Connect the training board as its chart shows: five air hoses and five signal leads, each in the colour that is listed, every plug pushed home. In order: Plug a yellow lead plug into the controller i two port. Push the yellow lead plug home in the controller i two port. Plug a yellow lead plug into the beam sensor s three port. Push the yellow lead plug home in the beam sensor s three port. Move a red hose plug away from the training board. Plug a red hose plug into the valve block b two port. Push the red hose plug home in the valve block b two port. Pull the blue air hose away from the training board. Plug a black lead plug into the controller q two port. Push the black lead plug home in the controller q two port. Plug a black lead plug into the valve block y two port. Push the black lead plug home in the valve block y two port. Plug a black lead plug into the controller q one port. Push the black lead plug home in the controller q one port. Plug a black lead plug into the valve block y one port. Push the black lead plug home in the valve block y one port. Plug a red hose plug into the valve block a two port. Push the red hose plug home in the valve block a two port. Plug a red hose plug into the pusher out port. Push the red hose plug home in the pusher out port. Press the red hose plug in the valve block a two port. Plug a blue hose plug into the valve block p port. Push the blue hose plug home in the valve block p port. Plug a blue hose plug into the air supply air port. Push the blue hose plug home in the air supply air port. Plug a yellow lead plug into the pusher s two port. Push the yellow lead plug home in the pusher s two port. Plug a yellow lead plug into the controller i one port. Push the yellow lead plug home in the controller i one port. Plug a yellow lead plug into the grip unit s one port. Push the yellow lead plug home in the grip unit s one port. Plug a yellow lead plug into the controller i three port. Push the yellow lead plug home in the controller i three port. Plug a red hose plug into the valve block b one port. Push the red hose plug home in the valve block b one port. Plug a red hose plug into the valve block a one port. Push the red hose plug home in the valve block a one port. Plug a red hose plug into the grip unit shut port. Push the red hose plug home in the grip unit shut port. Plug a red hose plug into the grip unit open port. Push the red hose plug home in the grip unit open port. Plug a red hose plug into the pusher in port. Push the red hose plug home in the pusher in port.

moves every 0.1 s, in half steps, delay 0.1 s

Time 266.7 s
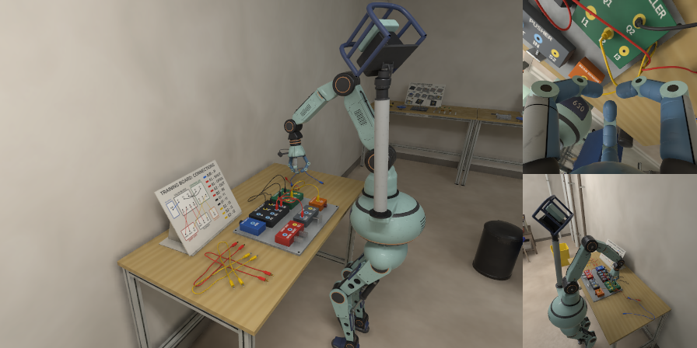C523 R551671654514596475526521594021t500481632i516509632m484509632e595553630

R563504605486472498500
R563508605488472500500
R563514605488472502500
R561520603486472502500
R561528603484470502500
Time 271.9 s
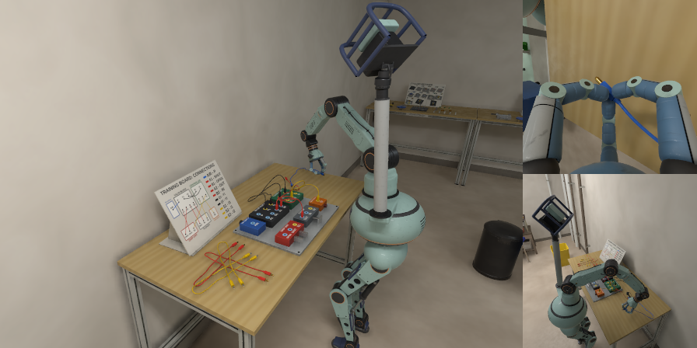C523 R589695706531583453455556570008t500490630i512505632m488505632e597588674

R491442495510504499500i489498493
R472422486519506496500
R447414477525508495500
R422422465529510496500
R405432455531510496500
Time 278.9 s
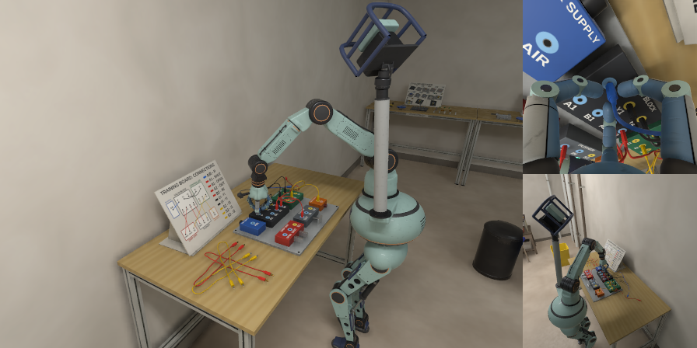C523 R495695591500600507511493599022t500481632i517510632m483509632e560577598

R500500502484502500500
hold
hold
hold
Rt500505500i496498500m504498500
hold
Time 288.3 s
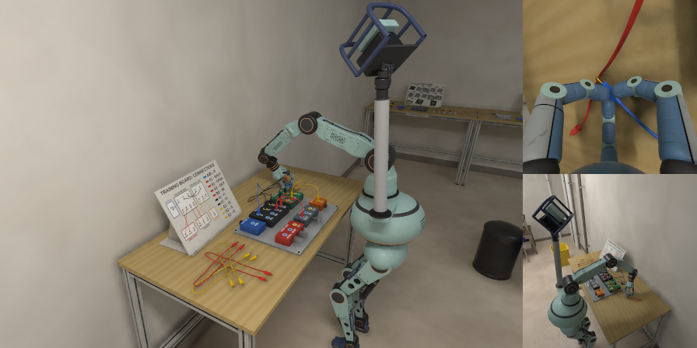C523 R539707691557581511420558486007t500491630i512505632m488505632e561602649

R500450498t500500501
R500452500t500499501i493499496
R500460500m507499496
R500474500i493500496m507500496
R500486500t500499501
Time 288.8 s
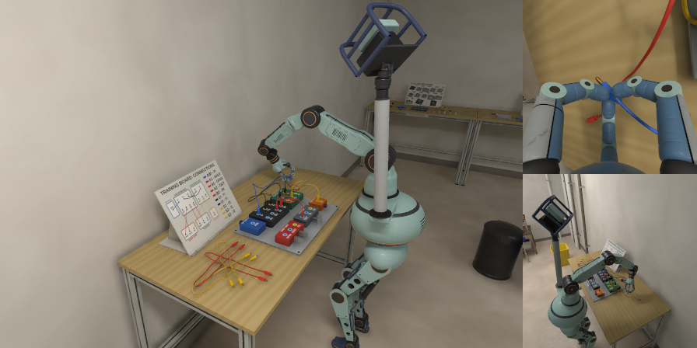C523 R540696691557581511420558485008t500490631i512505632m488505632e563594647

hold
hold
hold
hold
R498472500506504503500
R495442495511508506500
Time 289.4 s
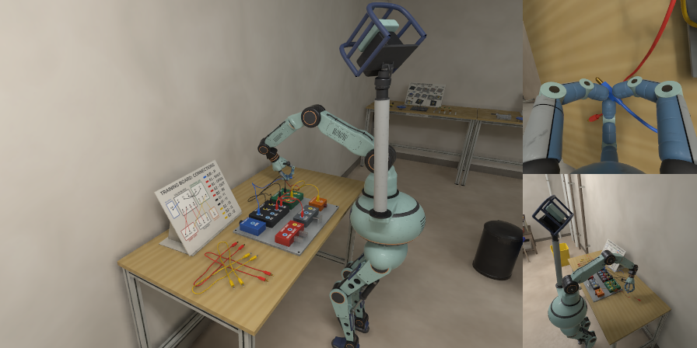C523 R540695691558581511420559486008t500490631i512505632m488505632e564592646

R483420479523514511500m507499495
R469414463532520516500
R451418445536524521500t500499501
R439430431535524523500i492499495m508499495
R430444418533524525500t500500501
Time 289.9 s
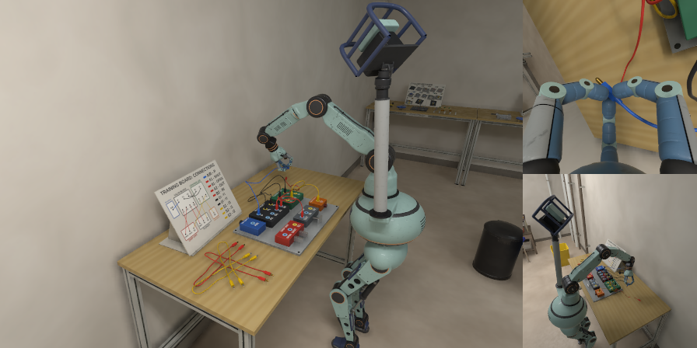C523 R531674682548584524412546514008t500489631i512505632m488505632e568576633

R431462410531522524500i491499494
R430474406529520524500i492499495
R430482402527520524500
R435492398525518526500
R437498395523518527500t500499500i492500495
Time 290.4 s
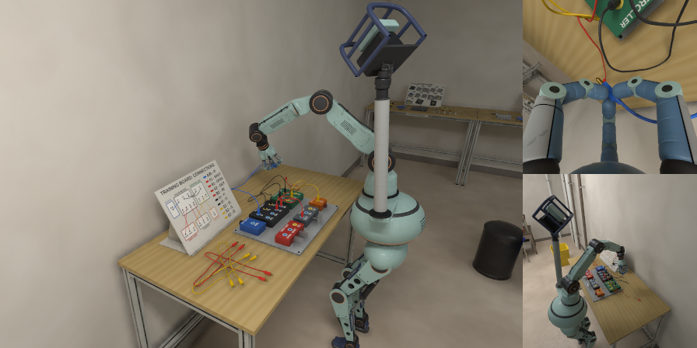C523 R511665657535585540410517541009t500489632i512505632m488505632e565572617

R446500394521518527500
R448502390523516527500m507499496
R452502389520516529500i492499495m508499495
R457502387518516531500t500502500i490498494m509498494
R463500384520516533500t500502499i490498493m510498493
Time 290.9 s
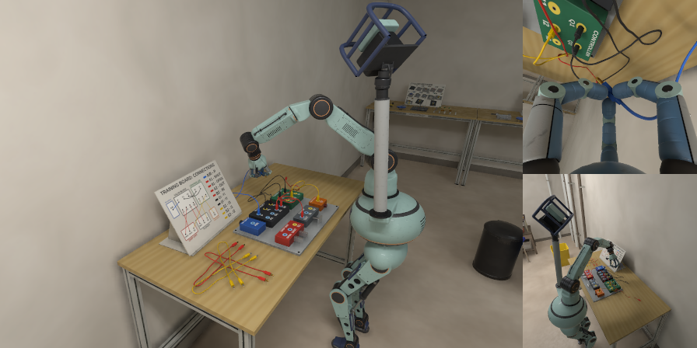C523 R497665628520583553418485555009t500488632i512506632m488505632e561575600

R469502383520516533500
R476502382518518535500i491498494m510499494
R480504380515518538500t500501500m509499494
R486512381517518541500i491499494
R492526382516520545500
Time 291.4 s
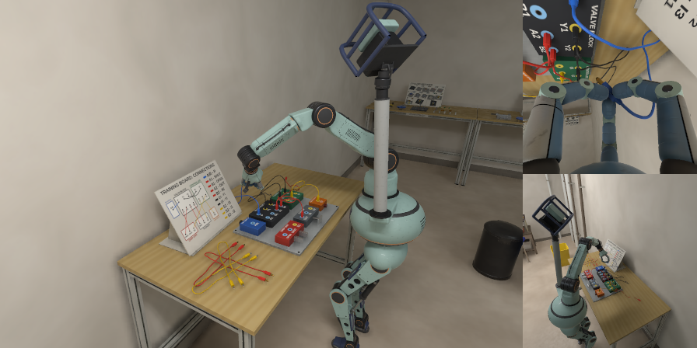C523 R489666596503576565439450562008t500489631i512506632m488506632e560581580

R496548393514520548500
R500566407513518550500t500500501
R502558440509514538500t500499501
R500546470505510525500m509499495
R500558484503508523500
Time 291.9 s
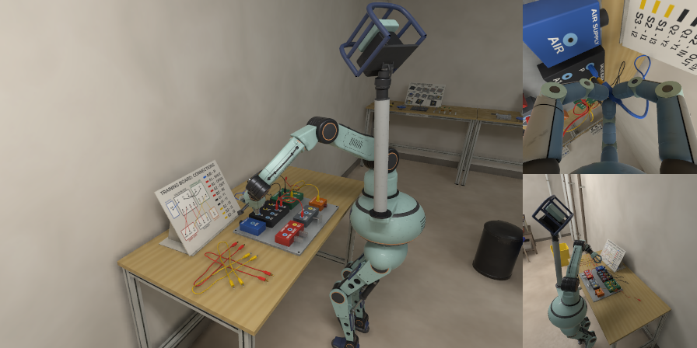C523 R488679573487566574473426561009t500489632i512506632m488506632e558592565

R501574490501506522500i492499495
R503552494500504514500
hold
R500500500500500500500
hold
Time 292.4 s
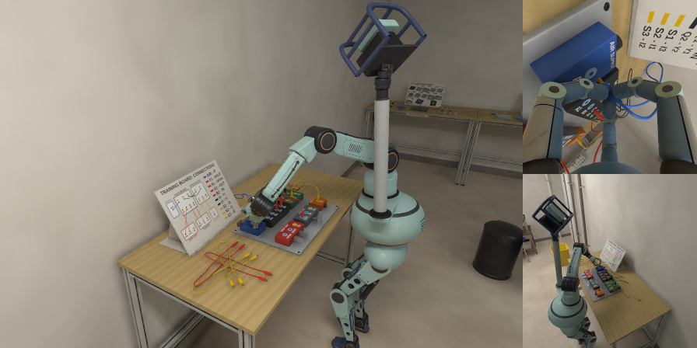C523 R488690571482563576486422561009t500489632i512506632m488506632e557598562

hold
R502504500
R502508500498500498500
R502510500496500497500
R500508500
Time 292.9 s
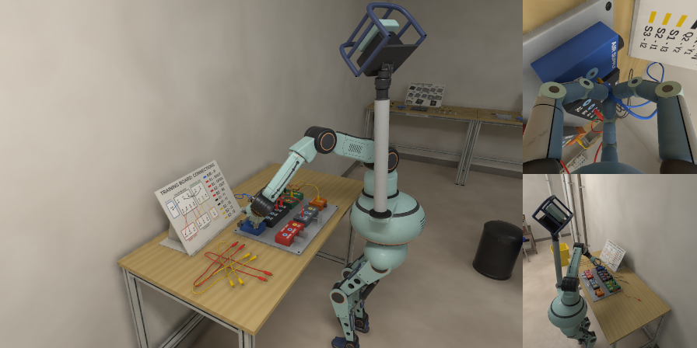C523 R488691571483564575485423562009t500489632i512506632m488506632e557599562

R500508500i491499494
R500508500
R500508500
R500506500
R500504500
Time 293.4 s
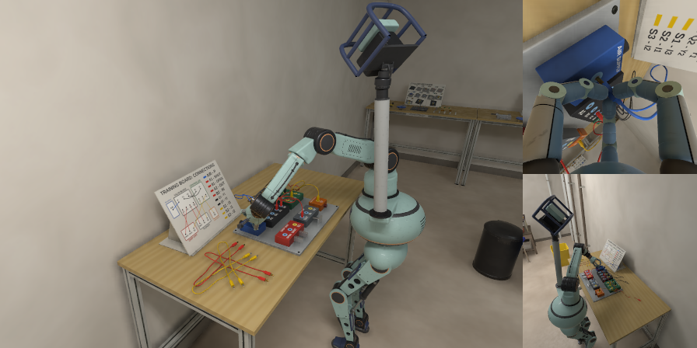C523 R488693571483564575485423563009t500489632i512506632m488506632e556600562

hold
hold
R500500500486500496500t500502499i488497492m512498492
R500500498473500494500t500508495i482494486m518494486
R500500500469500494500t500515488i479488481m522488481
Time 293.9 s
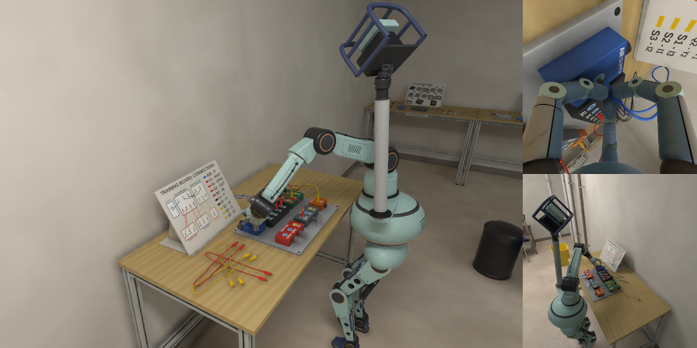C523 R488694571484567572484426565009t500489632i512506632m488506632e556599563

R502500500471500492500i478488480m522488480
R500504498480500495500t500508494m522488479
R500510498t500504499i477488478m523488477
R501514496t500503500i479490480m521490480
R501514496i478490480
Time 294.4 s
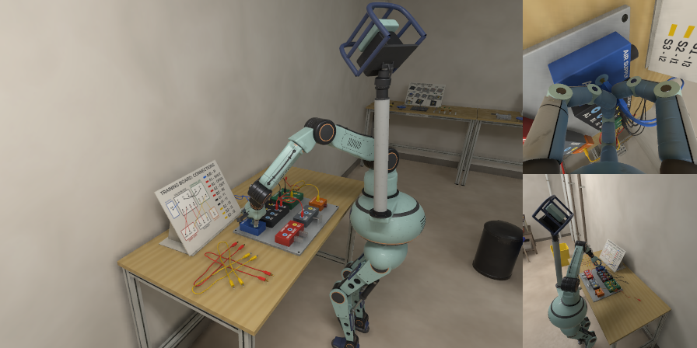C523 R488695571486581557481441579001t500499623i512505632m488504632e557592569

Rm522490479
hold
hold
Rt500501500i488494491m513494491
R501506496t500500499i499500500m501500500
R501504496t500498500i502501500m498501500
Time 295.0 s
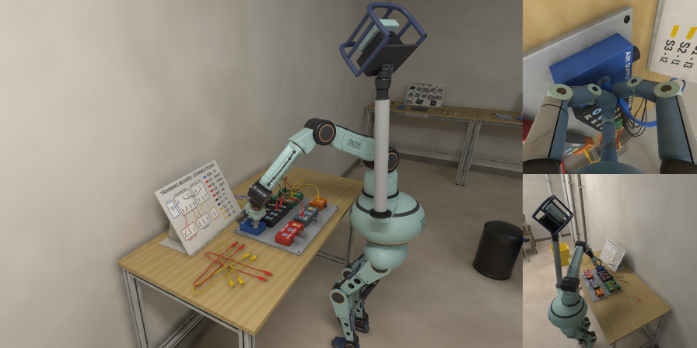C523 R488695571486581557481441579001t500500623i512505633m488505633e557592569

R500502498498500498500t500495501i504502500m496502500
R500500500494500497500t500489504i506504500m494504500
R500498502488500498500t500488506m496504500
R499498504476500495500t500489507i502502500m498503500
R499498506465500491500t500492505i500501500
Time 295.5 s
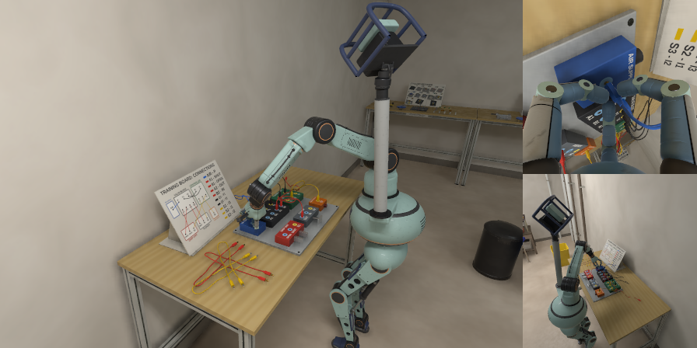C523 R489695570488585552480447582018t500488628i518509633m483509633e557591570

R499496508459500490500t500495503
R499496508457500490500t500497502i499500500
R499498506457500490500
R497498506457500490500
R497498506463502491500
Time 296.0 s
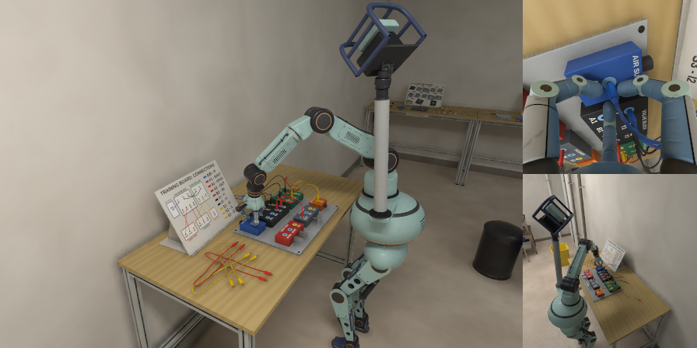C523 R488695571497599513476487596022t500481633i517509633m483509633e557583585

R497498504473500492500
R500500502484500496500
R500500500
hold
hold
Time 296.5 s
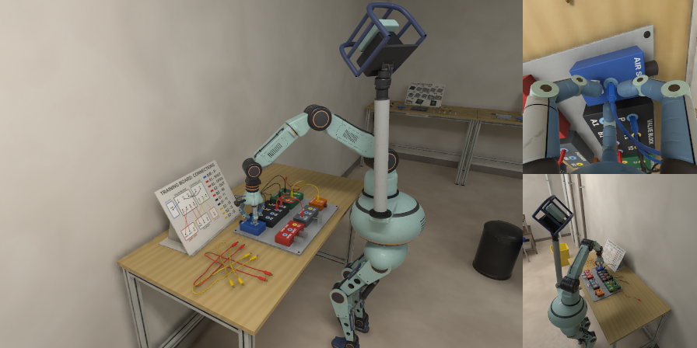C523 R488695571500600500477500597022t500481633i517509633m483509633e557582589

Rt500505500i495498500m505498500
hold
Rt500505500i495498500m505498500
Rt500504500i495497500m505497500
Rt500504500m504497500
Rt500501499i497498498m503498498
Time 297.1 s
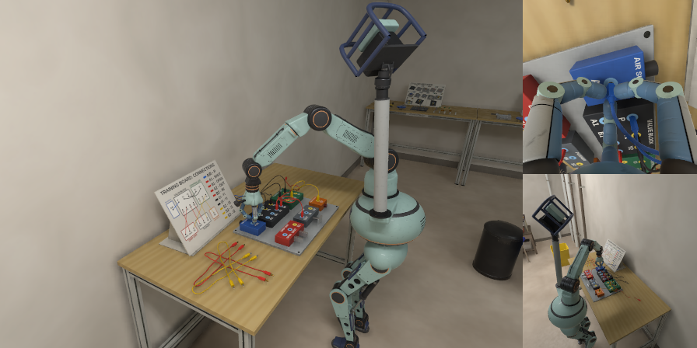C523 R488695571500600500477500597010t500488633i511507633m488507633e557582589

Rt500503496i493496493m508496493
Rt500506494i489494490m511494490
hold
R500502502t500508495i487493490m513493490
R500504502t500508494i486493489m514493489
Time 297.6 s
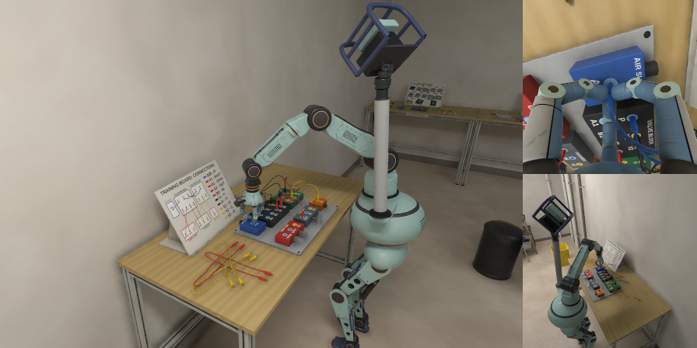C523 R488695571500600500477500597006t500489631i510505631m490505631e557583589

R502510500t500509494
R502518500
R502524500i485492488m515492488
R500526500
R500524500t500510493i483491487m516491487
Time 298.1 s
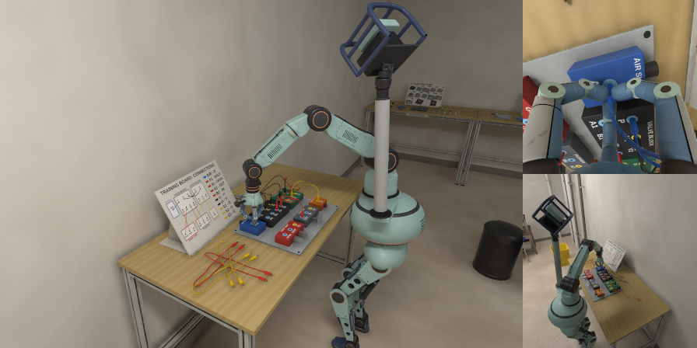C523 R488697571500600500477500597006t500489630i510505631m490505631e556584589

Rt500511492i483491486m517491486
R502508500i482491485m518491485
R502502500t500512492i482490485
R502498500
R502494500
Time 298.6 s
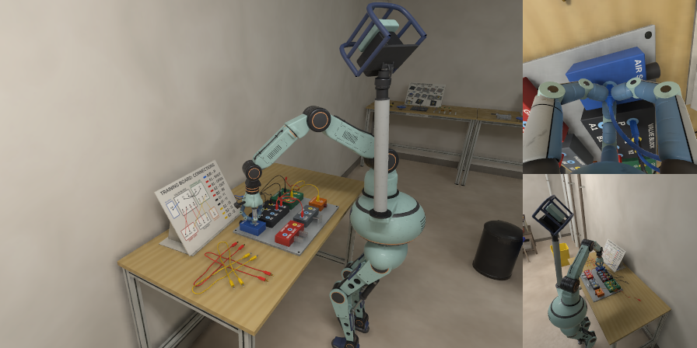C523 R488697571500600500477500597006t500489630i510505631m490505631e556584589

hold
Rt500511492i483491485m516491486
R500496500
Rt500510493i484492487m515492488
Rt500507495i488494491m511494492
R500498500t500502498i496498497m504498497
R500502500t500499500i501500500m499500500
Rt500497500i503502500m497502500
R502498500t500495500i505503500m496503500
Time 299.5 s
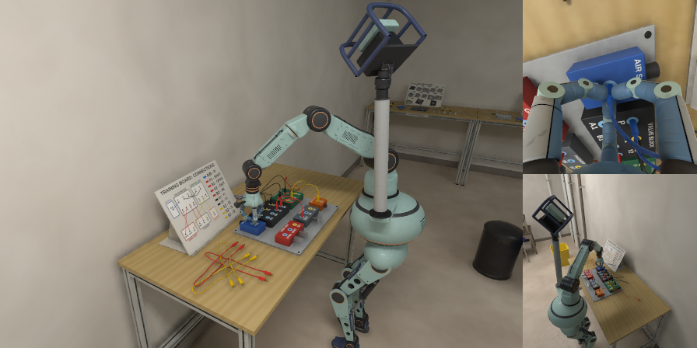C523 R488697571500600500477500597008t500488631i511505631m489505631e556583589

R502490500t500493501i505504501m495504501
R500476500t500495501
R500458500
R500444500t500499501
R500446500
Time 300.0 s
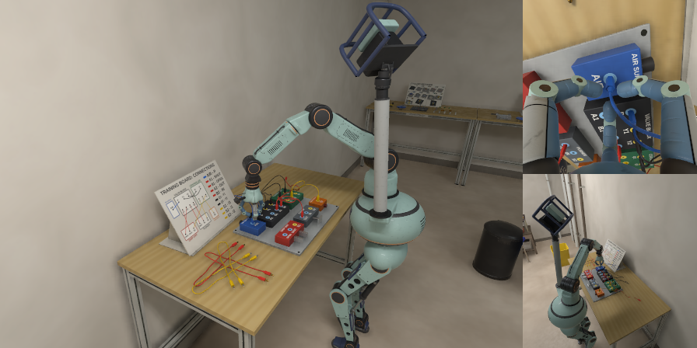C523 R488688571500600500477500597022t500481632i516509632m484509632e559579590

R500454500
R498446500
R498438500
R500458500
R502484500
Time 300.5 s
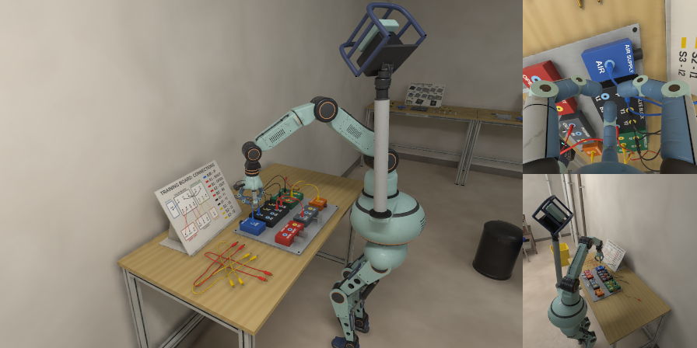C523 R488675571500600500477500597022t500481633i516509632m484510632e563573591

hold
hold
hold
B500501500
B499503500
B499506500
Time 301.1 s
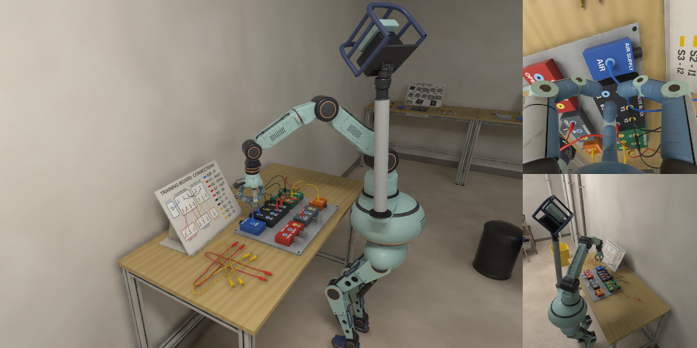C523 R488674571500600500477500597022t500481633i516509632m484510632e563573590

B499509500
B498511500
R498502500 B497513500
B497516500
B497518500
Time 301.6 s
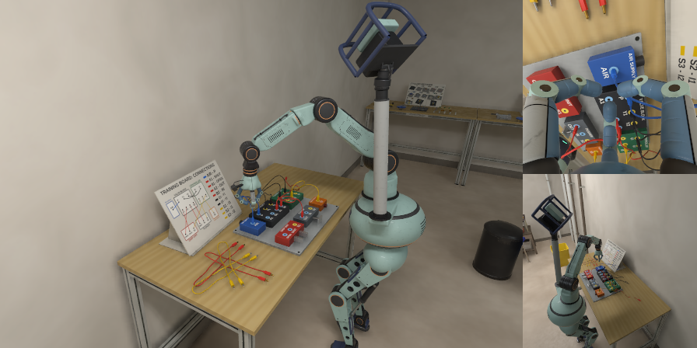C523 R486674565500600500477500597022t500481633i516509632m484510632e561573584

B497520500
B496523500
B496524500
B496526500
B495528500
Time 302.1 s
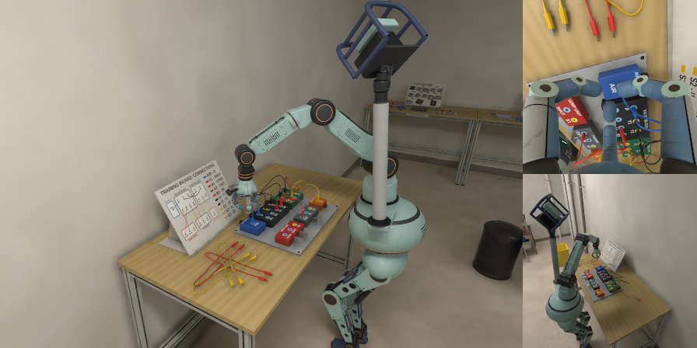C523 R481675553500600500477500597022t500481633i516509632m484510632e556573573

B495530500
B495532500
B494532501
B494534501
B494536500
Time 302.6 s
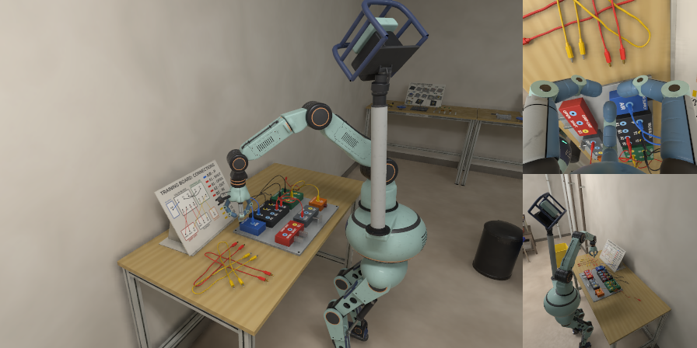C523 R474674537500600500476500597022t500481633i516509632m484510632e549573556

B494537500
B493538500
B493538500
B493540500
B494539500
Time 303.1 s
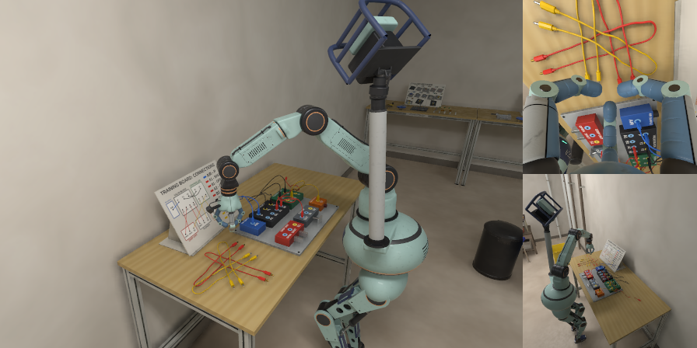C523 R466674517500600500476500597022t500481633i516509632m484510632e541573537

B494540500
B493540500
B493540500
B493540500
B493540500
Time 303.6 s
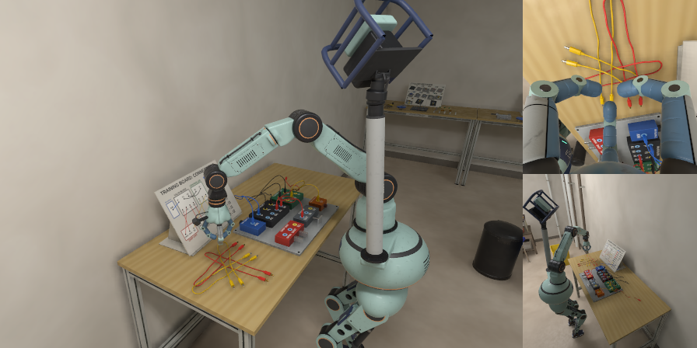C523 R458675496500600500476500597022t500481633i516509632m484510632e533573516

B493539500
B494538500
B494538500
B494537501
B494536501
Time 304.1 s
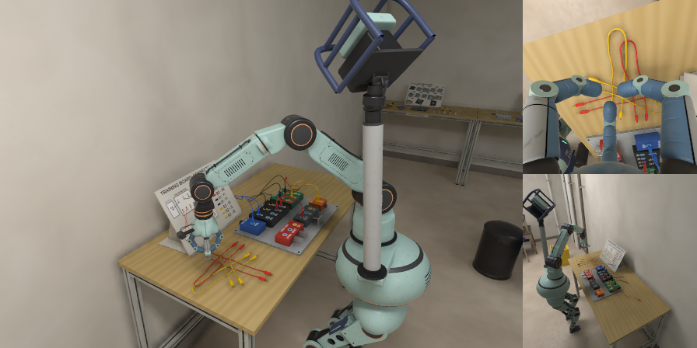C523 R450675479500600500476500597022t500481633i516509632m484510632e526573501

B494535500
B494533500
B494532500
B495531500
B495530500
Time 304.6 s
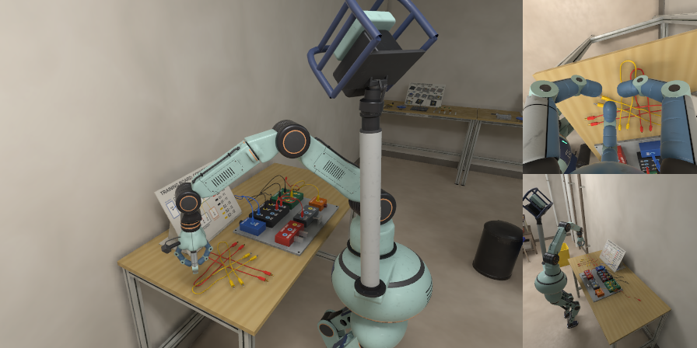C523 R444675461500600500476500597022t500481633i516509632m484510632e519573483

B495528500
B496525500
B496523500
B497521500
B497519500
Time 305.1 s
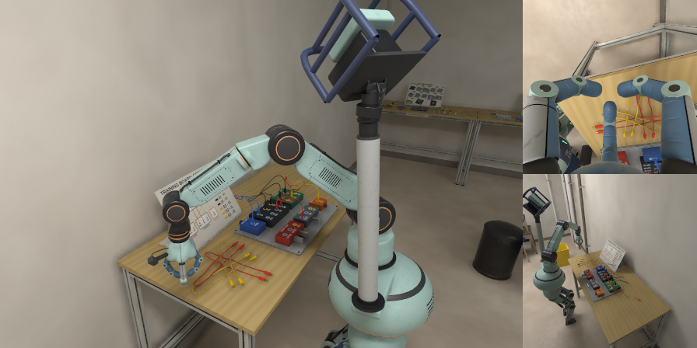C523 R438675447500600500476500597022t500481633i516509632m484510632e513573467

B497516500
B497514500
B498512500
B498510500
B499507500
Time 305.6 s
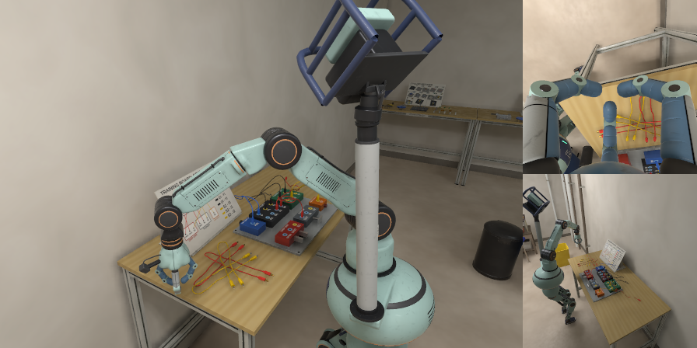C523 R435675440500600500476500597022t500481633i516509632m484510632e510573460

B499504500
B500502500
hold
hold
hold
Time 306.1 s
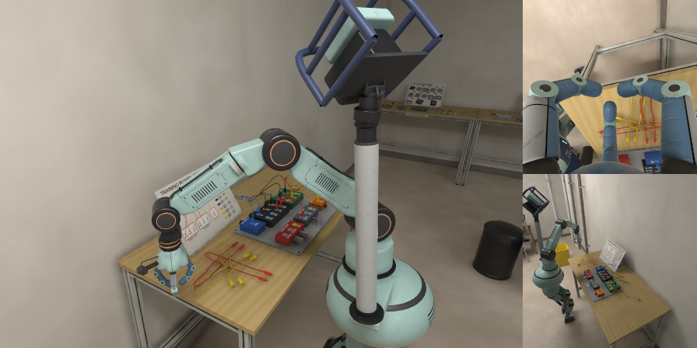C523 R434675439500600500476500597022t500481633i516509632m484510632e510573459

hold
R500500502500480500500
R501500506500458500500
R502500516500440500500
R502500527500428500500
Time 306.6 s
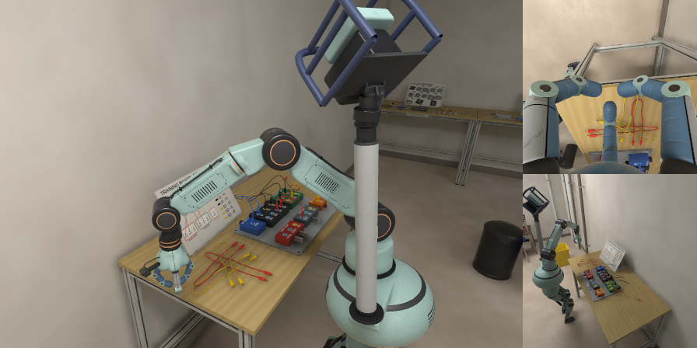C523 R435674441500600500451500587022t500481633i516509632m484510632e510573460

R503500537500420500500
R504500543500418500500
R505500549500418500500
R507500553500420498500
R506502557500418498500
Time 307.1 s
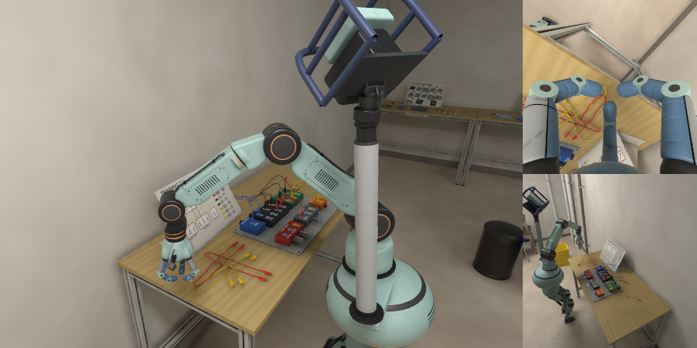C523 R436674453500600500404500530022t500481633i516509632m484510632e511570466

R506508557500418500500
R507522555500418500500
R505536551500420500500
R506558547500416500500
R505572541500418500500
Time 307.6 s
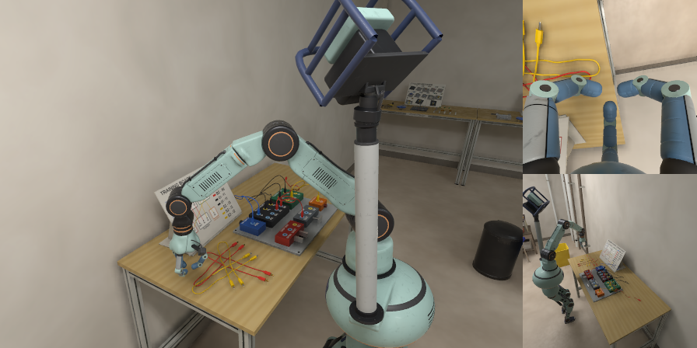C523 R438683467500600500411500454022t500481633i516509632m484510632e510572472

R502566527502436500500
R502558514502454500500
R501570508500458500500
R501582506500458500500
R501556504500472502500
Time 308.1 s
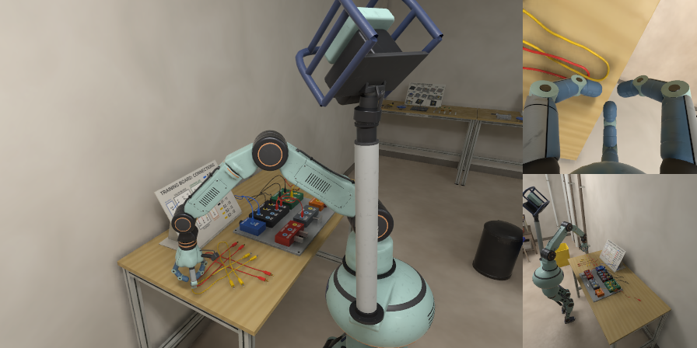C523 R438702472501600500443500418022t500481633i516509632m484510632e503582474

R500518500
hold
hold
R498516498
R498530498
